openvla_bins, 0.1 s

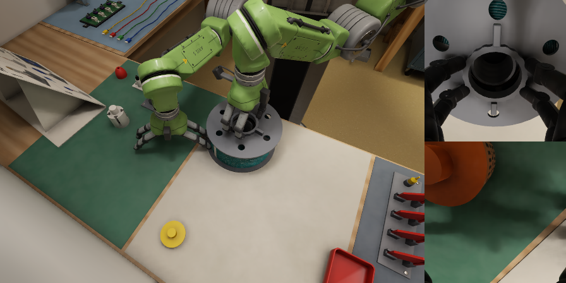R -114 8 675, -4 53 85, 100 0 5, 126, tips 19 -101 127, 18 103 128, -18 103 128, -18 -102 129. L 84 -52 589, 6 53 85, 62 -68 38, 63, tips 19 39 146, 18 -40 146, -18 -39 146, -18 38 146. Base. Camera 576, -5 -53 -85

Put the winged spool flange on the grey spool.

128 128 128 128 128 128 255 128 128 128 128 128 128 128 127 129 128 128 128 128 128 128 128 128 128 99 128 128 128 128 128 128 128 128 128 128 128 128 128 128 128
